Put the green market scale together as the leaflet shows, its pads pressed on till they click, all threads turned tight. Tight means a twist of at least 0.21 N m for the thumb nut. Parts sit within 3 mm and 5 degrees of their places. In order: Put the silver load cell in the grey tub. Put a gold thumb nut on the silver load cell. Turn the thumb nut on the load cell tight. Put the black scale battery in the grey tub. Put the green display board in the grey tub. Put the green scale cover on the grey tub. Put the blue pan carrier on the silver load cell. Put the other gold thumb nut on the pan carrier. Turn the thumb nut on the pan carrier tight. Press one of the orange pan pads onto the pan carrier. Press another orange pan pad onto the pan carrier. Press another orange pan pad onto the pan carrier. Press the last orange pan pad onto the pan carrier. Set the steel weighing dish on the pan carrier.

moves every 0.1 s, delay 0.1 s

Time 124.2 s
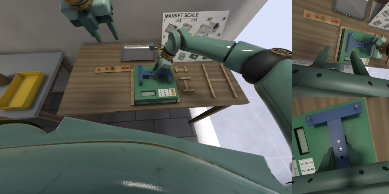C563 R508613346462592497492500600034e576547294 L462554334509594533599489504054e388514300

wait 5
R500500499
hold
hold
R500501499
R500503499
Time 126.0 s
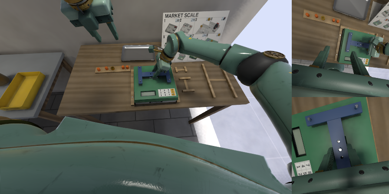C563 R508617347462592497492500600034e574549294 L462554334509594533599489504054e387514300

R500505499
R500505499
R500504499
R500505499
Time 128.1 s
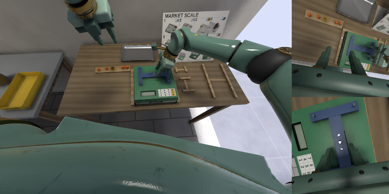C563 R513611346465594500493497600044e579546294 L459561339506594533599489512046e387518300

R549480490509502489500 L482542526501488500500
R553483489509502488500 L481543527501487500500
R554486488509502488500 L481544527499487500500
R555487487509501489500 L481544527497487500500
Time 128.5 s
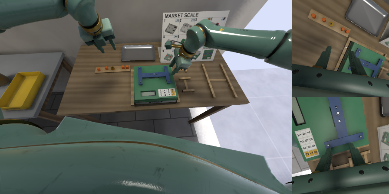C563 R534603342480597515495484599044e596535288 L451579351500594534595489530046e385526301

R555488487509501489500 L481545527494486499500
R553488488509501488500 L482544526491486499500
R546490489507501489500 L483545525490486498500
R538492491506500492500 L483545524490486498500
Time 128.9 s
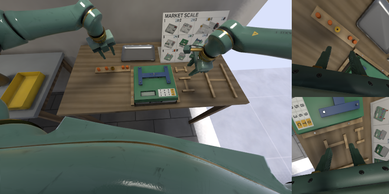C563 R554598338493596527493473596044e611528277 L444595361496597524588492547046e389535304

R526495494504500494500 L483545523490487497500
R516497496502500496500 L486544521490488497500
R507499498501500498500 L489540517492489497500
R503500499 L492533512494491497500
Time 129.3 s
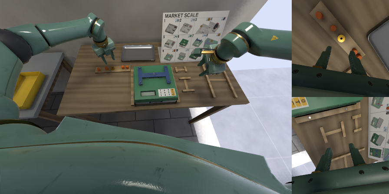C563 R566595336502594533491467594044e617525270 L437615370497600508577498564046e398544309

L496523507496494497500
L499514503498496498500
L500507501
hold
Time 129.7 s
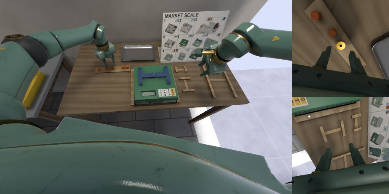C563 R567595335502594534491466594044e617525269 L435626374500600500570500571046e405549311

hold
L500500499500500500500
L500501499
L500503500
L500506500
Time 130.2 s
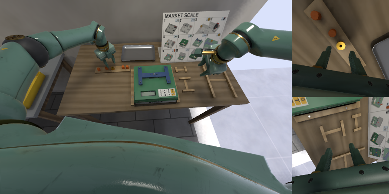C563 R567595335502594534491467594044e617525269 L435626374500600500570500571046e405550311

L500512501
L500517501
L500517500
L500514500
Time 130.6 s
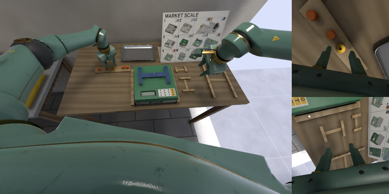C563 R567595335502594534491467594044e617525269 L435630374500600500570500572046e407552311

L499510500
L500507500
L500504499
L500502499
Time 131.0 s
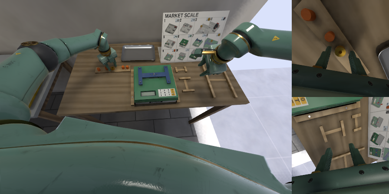C563 R567595335502594534491467594044e617525269 L435635374500600500570500571046e409555311

hold
L500501500500500500472
hold
hold
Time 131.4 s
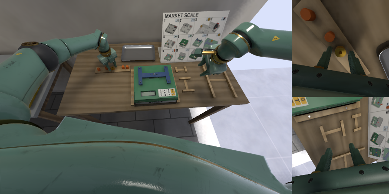C563 R567595335502594534491467594044e617525269 L435635374500600500570500572028e409555311

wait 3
L500496500
L500490499
L501481499500498500500
L504473498500497500500
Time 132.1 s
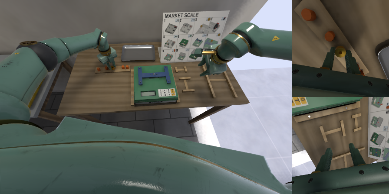C563 R567595335502594534491467594044e617525269 L435633374500600500570500572027e408554311

L512466495500494500500
L521463491500492500500
L531466487500490500500
L539472484499490500500
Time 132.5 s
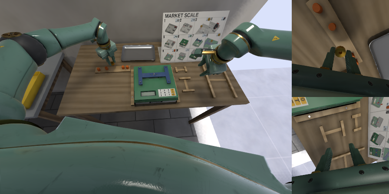C563 R567595335502594534491467594044e617525269 L440620372500600501564500577027e404547311

L545479482499490500500
L548485482500490499500
L549490481500490499500
L549493481500490499500
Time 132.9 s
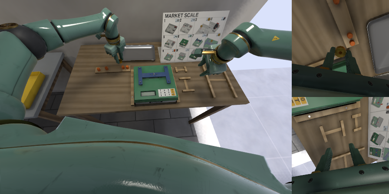C563 R567595335502594534491467594044e617525269 L458610366499600500552500586027e408544314

L549494481500490500500e527498509
L549495481500490500500e530498508
L549495480500491499500
L549497480500491499500
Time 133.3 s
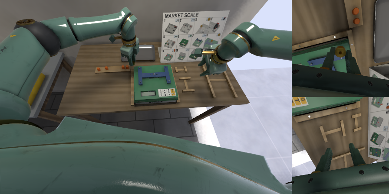C563 R567595335502594534491467594044e617525269 L479607358499600500538500592027e419543317

L548499481500491500500
L546500482500491500500
L539503485500492499500
L529506488500494499500
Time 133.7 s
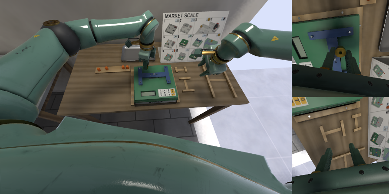C563 R567595335502594534491467594044e617525269 L497607351499600500527500596027e434545319

L517509493500496499500
L508509497500497500500
L502506499
hold
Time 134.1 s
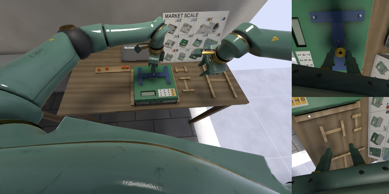C563 R567595335502594534491467594044e617525269 L508610347500600500518501598027e441547319

hold
hold
L501501499
L502503498
L502504497
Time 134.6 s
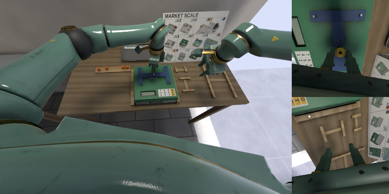C563 R567595335502594534491467594044e617525269 L508610347499600500518500598027e442548319

L502504497
L502504497
L501505498
L500505499
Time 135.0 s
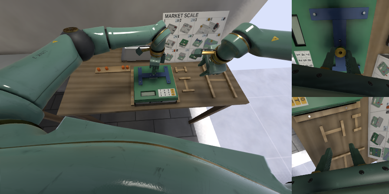C563 R567595335502594534491467594044e617525269 L509611346499600500518500598027e442549318

L499505499
L500505499
L500505500
L500504500
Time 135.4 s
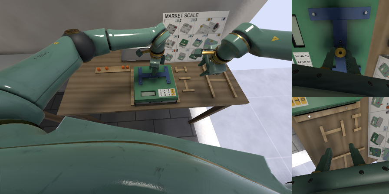C563 R567595335502594534491467594044e617525269 L509614345499600500518500598027e443550318

L500504499
L500504499
L500505499
L500500499
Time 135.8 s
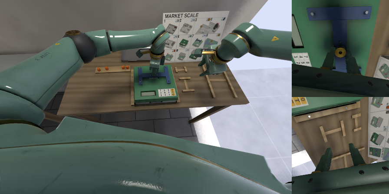C563 R567595335502594534491467594044e617525269 L509615346499600500518500598027e443551318

hold
hold
hold
hold
hold
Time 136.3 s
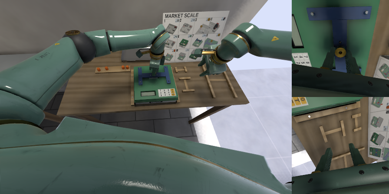C563 R567595335502594534491467594044e617525269 L509615346499600500518500598027e443550318

L500500499500523500500
L500500499500547500500
L500500499500556500500
L500500499499556501500
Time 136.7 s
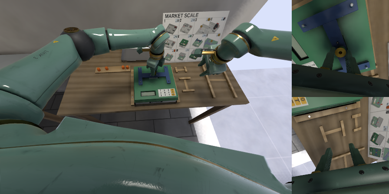C563 R567595335502594534491467594044e617525269 L509615346500600500549500587027e442549318

L500500499500557501500
L500500499500557501500
L500500499500557501500
L500500499500557501500
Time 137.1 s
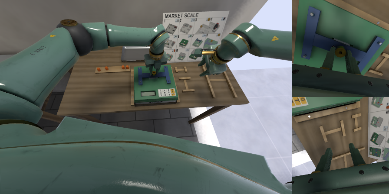C563 R567595335502594534491467594044e617525269 L509615345500600500597500523027e443544319

L500500499500557501500
L500500499500557502500
L500500499500556502500
L500500499499556501500
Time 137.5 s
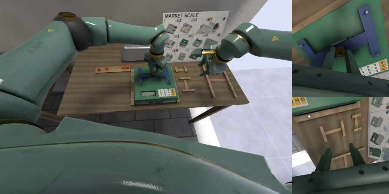C563 R567595335502594534491467594044e617525269 L509615345499600500576500435027e444540320

L500500499499557501500
L500500499500557501500
L500500499500557500500
L500500499499557500500
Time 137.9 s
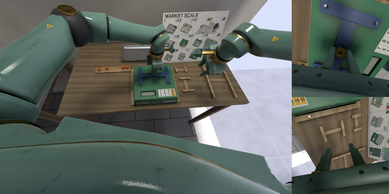C563 R567595335502594534491467594044e617525269 L509615345499600500503500400027e445537320

L500500499499556501500
L500500499500556501500
L500500499499557501500
L500500499499557501500
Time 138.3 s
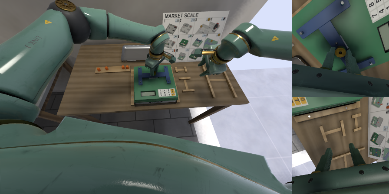C563 R567595335502594534491467594044e617525269 L509615346500600501428500431027e446534320

L500500499499557501500
L500500499500557501500
L500500499500557501500
L500501499500553502513
